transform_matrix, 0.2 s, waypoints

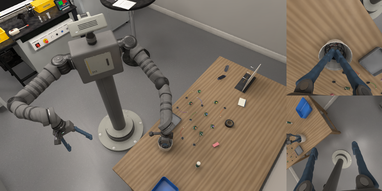R 578 -251 289, 26 27 -93, 0 -96 -28, 124. L 671 240 35, 0 0 -100, -87 50 0, 0. Camera 1150 -24 1300, -58 17 -80, 36 93 -6
right matrix: 0.966 0.003 0.258 0.578 -0.070 -0.960 0.272 -0.251 0.249 -0.281 -0.927 0.289; gripper: 0.124
left matrix: -0.500 -0.866 0.000 0.671 -0.866 0.500 0.003 0.240 -0.003 0.002 -1.000 0.035; gripper: 0.000

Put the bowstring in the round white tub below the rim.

left matrix: -0.500 -0.866 0.000 0.672 -0.866 0.500 0.002 0.240 -0.002 0.001 -1.000 0.035; gripper: 0.020
